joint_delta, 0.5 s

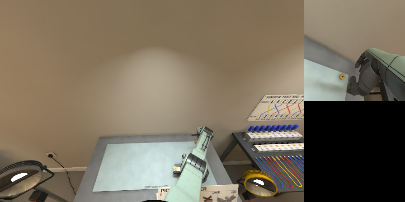R joints 32 45 35 10 -43 -30, 744 -378 94, -2 -14 -99, 98 -18 1, 21, tips 22 28 128, 23 84 130, 8 53 89, -13 48 80. Torso joints 724. Base. Camera 117 6 960, 80 5 -60, 7 -100 0

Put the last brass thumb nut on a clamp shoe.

R500495520497486504499t500500500i499500500m500500500r500500500 T447 B500500500
